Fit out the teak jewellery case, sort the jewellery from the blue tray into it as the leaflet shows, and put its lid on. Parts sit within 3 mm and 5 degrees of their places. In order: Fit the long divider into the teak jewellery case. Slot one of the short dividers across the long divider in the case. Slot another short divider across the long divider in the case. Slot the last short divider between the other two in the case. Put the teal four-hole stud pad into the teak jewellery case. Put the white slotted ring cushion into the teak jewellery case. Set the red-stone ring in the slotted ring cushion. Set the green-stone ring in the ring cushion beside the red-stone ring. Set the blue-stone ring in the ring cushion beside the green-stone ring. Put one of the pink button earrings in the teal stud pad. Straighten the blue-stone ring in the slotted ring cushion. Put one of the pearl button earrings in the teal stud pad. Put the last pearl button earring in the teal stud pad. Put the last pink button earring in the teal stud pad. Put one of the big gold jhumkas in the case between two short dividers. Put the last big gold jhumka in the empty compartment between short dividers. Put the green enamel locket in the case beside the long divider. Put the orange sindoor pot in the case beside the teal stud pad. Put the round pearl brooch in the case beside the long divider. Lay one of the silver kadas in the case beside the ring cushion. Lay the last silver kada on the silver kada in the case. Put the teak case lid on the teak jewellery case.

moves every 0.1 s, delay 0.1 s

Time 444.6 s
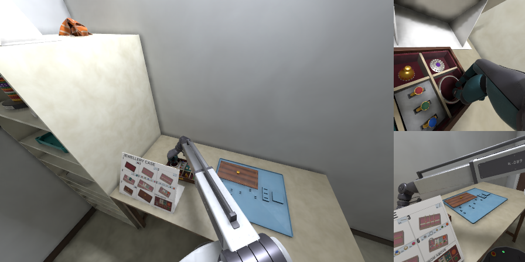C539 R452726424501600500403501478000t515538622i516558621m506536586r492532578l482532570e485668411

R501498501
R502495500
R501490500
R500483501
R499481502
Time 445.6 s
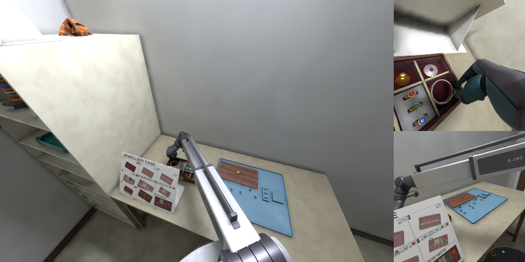C539 R451716425501600500403501478000t515538622i516558621m506536586r492532578l482532570e485659412

hold
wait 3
R507495499t500497500i500503501
R516490498499502500500t499493500i499506501
R528491496499504500500t500490499i499509501
R538494494500505500500t500489500i499510501
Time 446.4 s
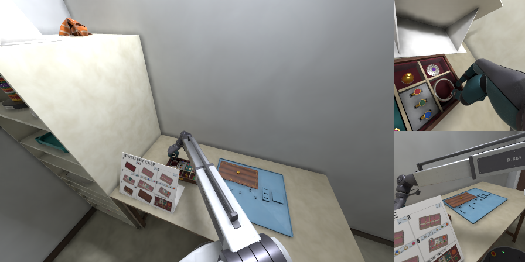C539 R454714425501600500402501479000t515536622i516560622m506536587r492532578l482532570e487658411

R546497493500505500500t500490500i499509501
R551499492500506500500
R553500492500507500500
R553501492500507500500
R553501492499506500500
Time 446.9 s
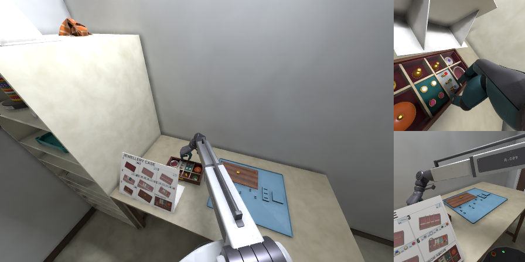C539 R481713420500600500400500491016t515523622i515572623m506536587r492532578l482532570e510656403

R553500492499506499500
R553500492500507499500
R552500492500507499500
R552500492500506499500
R552500493500506499500
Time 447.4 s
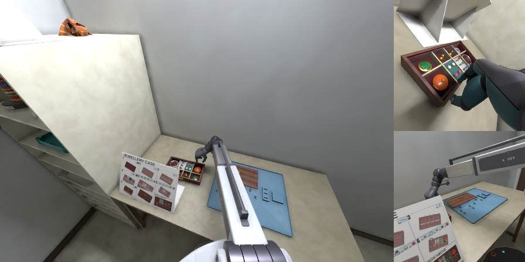C539 R509713415500600500400500504016t515523622i515572623m506536587r492532578l482532570e535656394

R553500492499507500500
R553501492499507500500
R553501492500506499500
R552500492500506499500
R552500492500507499500
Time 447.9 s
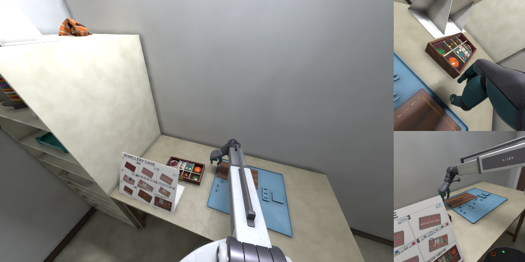C539 R538713410499600500401499516016t515523622i515572623m506536587r492532578l482532570e558656387

R552501493499507499500
R552501492499506499500
R553500492500506499500
R552501492500507500500
R550504493499506500500
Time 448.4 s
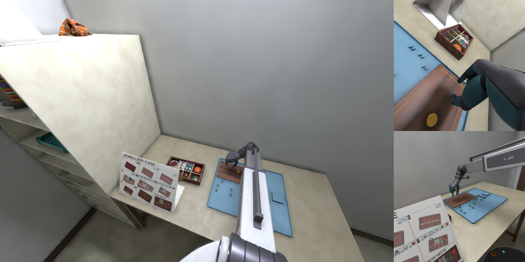C539 R566713405500600501404499528016t515523622i515572623m506536587r492532578l482532570e582656380

R540511495499505499500
R528516497500504499500
R516514498
R508509499
hold
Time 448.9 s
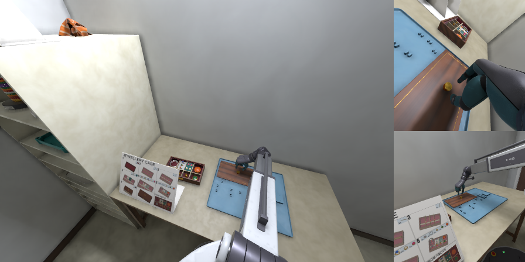C539 R582719402499600500406499535016t515523622i515572623m506536587r492532578l482532570e598661376

hold
hold
hold
R500501501
hold
hold
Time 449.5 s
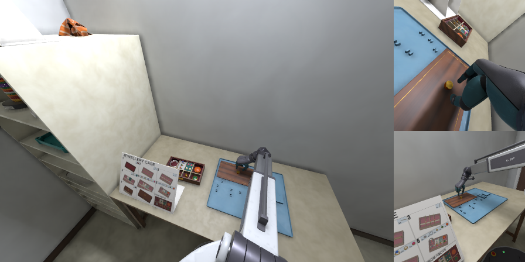C539 R583719402500600500406500535016t515523622i515572623m506536587r492532578l482532570e598661376

hold
hold
hold
R499500501
R498500501
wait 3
R497503496
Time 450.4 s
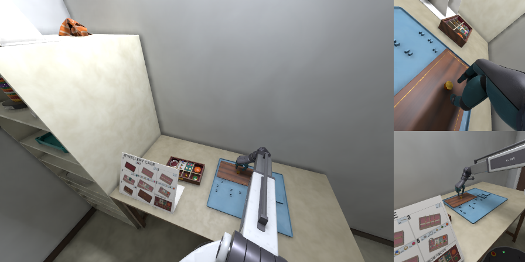C539 R582719403500600500406500535016t515523622i515572623m506536587r492532578l482532570e598662376

R494506493
R493509493
R495511495
R498510498
R499507500
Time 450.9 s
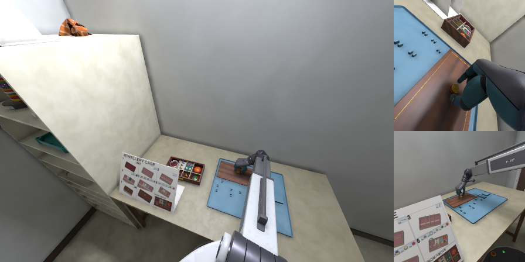C539 R580724399500600500406500535016t515523622i515572623m506536587r492532578l482532570e596664373

R500504501
hold
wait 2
Rt500505500i500492499
Rt500507500i501491499
hold
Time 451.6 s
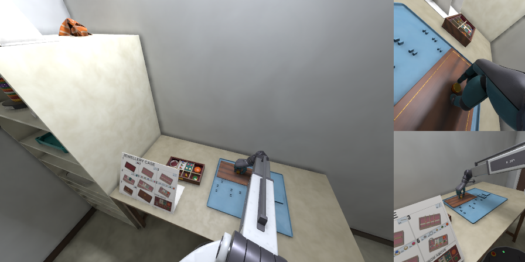C539 R580725399500600500406500535015t515524622i515570623m506536587r492532578l482532570e596666373

Rt500505500i500499500
Rt500505500i499503501
Rt500501499i500502500
R499500500t501511496i501490498m500499498r500499498l501500499
Rt502520492i503480495m500498496r500499496l501499496
Rt503521491i504479494l502499496
Rt503520492i503481495m500498496r500499496l502499496
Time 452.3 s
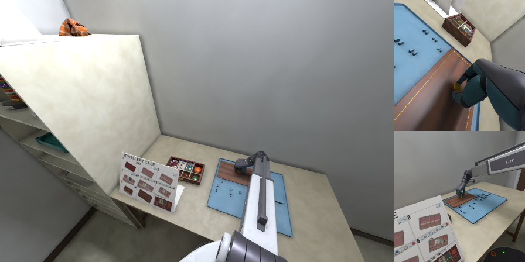C539 R580725399500600500406500535004t515531622i515565622m506536585r492531577l482532569e596666373

Rt503521492i503480495m501498496r500499496l502500496
Ri502479494m501499496r500499496l501499496
Rt503522491m500499496r500499496l501499496
Rt503523490i504479493m500499496r500499496l500499496
Ri504478493m500499496r500499496
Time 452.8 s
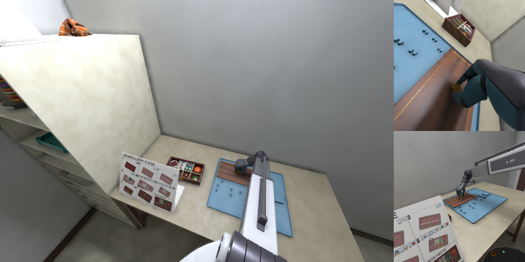C539 R580725399500600500406500535002t515532622i515564622m507533579r492530571l484530562e596666373

R500498501t503524490i504477493m500499496r500499496
R500495500t503524489i503476492m500499496r500499496l500501498
R500487500t503526488i503474491m500499496r500500496
R499477500t504529486i504471489m500500497
R495466502i504470489m500500497r500500497l500501499
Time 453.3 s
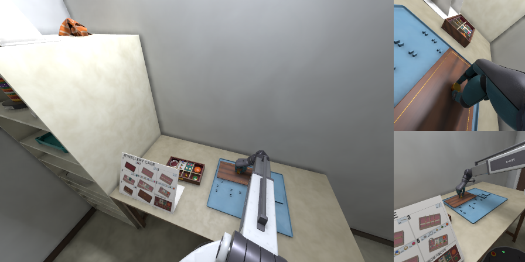C539 R580724399500600500406500535001t515532621i516564623m507532574r492528567l483530558e596664373

R488458504i503470488m500501498
R475464507t507529486r499500497
R461480511
R453493514500499500500
R451497515500498500500
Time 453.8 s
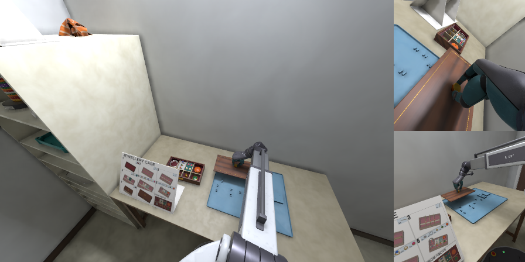C539 R572706401500600500406500535001t514532621i516564622m507532570r492528564l483531556e586650374

R450499514
R450499514500499501500
R450499514
R450499515501498501500
R450500515
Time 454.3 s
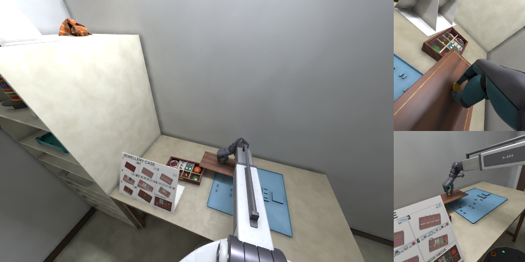C539 R546705409500600500405501532001t516532622i516563622m507533570r492528564l483531556e564649381

R450499514500499501500
R450499514500499501500
R450499515501499501500
R455500513501499501500
R463500511501499501500
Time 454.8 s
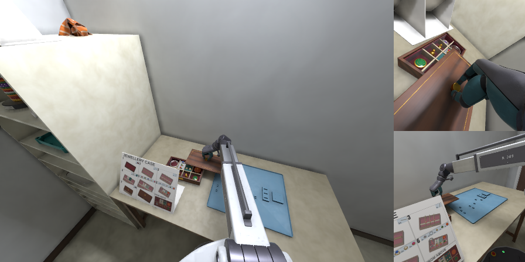C539 R519706417500600500405500530001t516532622i516563622m507533570r492528564l483531556e542649389

R474501508t502530485i505471489
R484501505
R493501503500500501500
R498500501
hold
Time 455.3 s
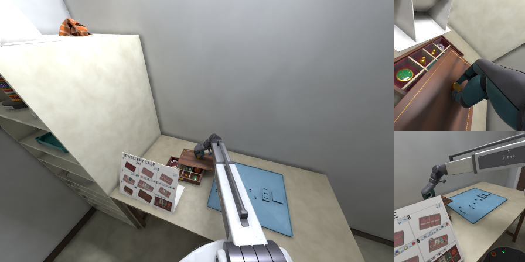C539 R504706421500600501404500529001t515533621i517564622m507533570r492528564l483531556e532650392

hold
Rt507529486
hold
hold
hold
